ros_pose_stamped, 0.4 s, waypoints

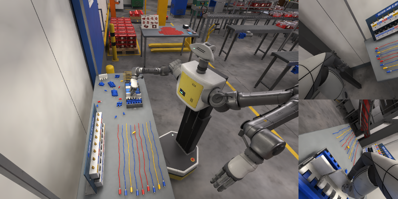R 388 -454 114, 41 -5 -91, 33 94 10, 0, tips 17 39 134, 18 58 136, 7 49 68, -11 47 60. L 404 538 404, 0 0 -100, -100 0 0, 104, tips 9 10 133, 25 -112 135, 6 -113 135, -11 -113 131. Base. Camera 844 563 1066, -41 -61 -68, -86 51 5
right_pose: {position: {x: 0.3877, y: -0.4543, z: 0.1145}, orientation: {x: 0.174, y: 0.962, z: 0.011, w: 0.212}}
right_gripper: {position: 0.0000}
right_thumb: {thumb_x: 0.0168, thumb_y: 0.0394, thumb_z: 0.1337}
right_index: {index_x: 0.0178, index_y: 0.0577, index_z: 0.1358}
right_middle: {middle_x: 0.0070, middle_y: 0.0487, middle_z: 0.0679}
right_ring: {ring_x: -0.0107, ring_y: 0.0468, ring_z: 0.0603}
left_pose: {position: {x: 0.4045, y: 0.5383, z: 0.4037}, orientation: {x: 0.707, y: -0.707, z: 0.001, w: 0.000}}
left_gripper: {position: 0.1037}
left_thumb: {thumb_x: 0.0088, thumb_y: 0.0100, thumb_z: 0.1331}
left_index: {index_x: 0.0249, index_y: -0.1124, index_z: 0.1348}
left_middle: {middle_x: 0.0065, middle_y: -0.1126, middle_z: 0.1353}
left_ring: {ring_x: -0.0113, ring_y: -0.1132, ring_z: 0.1313}
base: {forward: 0.0000, left: 0.0000, turn_left: 0.000}

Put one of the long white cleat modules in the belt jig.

right_pose: {position: {x: 0.3869, y: -0.4541, z: 0.1046}, orientation: {x: 0.173, y: 0.962, z: 0.010, w: 0.211}}
right_thumb: {thumb_x: 0.0185, thumb_y: 0.0575, thumb_z: 0.1267}
right_index: {index_x: 0.0215, index_y: 0.0377, index_z: 0.1268}
right_middle: {middle_x: 0.0069, middle_y: 0.0480, middle_z: 0.0680}
right_ring: {ring_x: -0.0107, ring_y: 0.0461, ring_z: 0.0606}
left_pose: {position: {x: 0.4047, y: 0.5390, z: 0.4033}, orientation: {x: 0.707, y: -0.707, z: -0.001, w: 0.001}}
